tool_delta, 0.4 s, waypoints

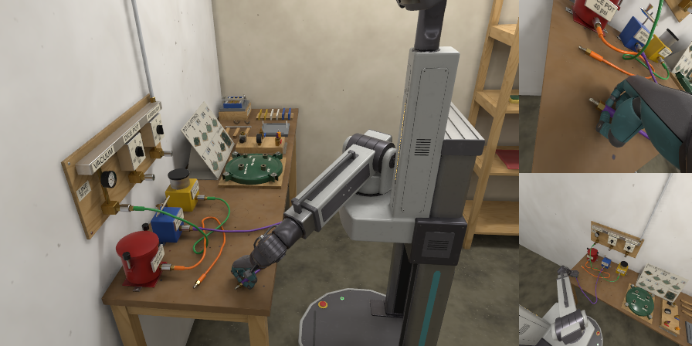R -103 931 943, -4 100 -4, -71 0 70, 0, tips 17 37 103, 19 59 103, 7 32 75, -8 28 68, -17 30 59. Base. Camera 925, -3 48 88, 100 6 0

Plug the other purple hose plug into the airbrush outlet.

R496506476500500503500t502511494i503488494m500500496r500500496l500501498 B500500500
